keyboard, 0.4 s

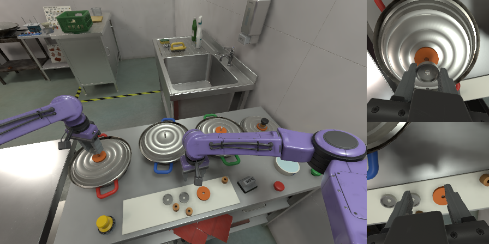R 41 598 307, 0 100 0, 97 0 24, 59. L -360 519 381, 0 100 -1, 98 0 -22, 41. Base. Camera 682, 0 70 72, 100 0 0

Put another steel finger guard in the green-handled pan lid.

R> a24 f17 s37 e5 L> f1 x10
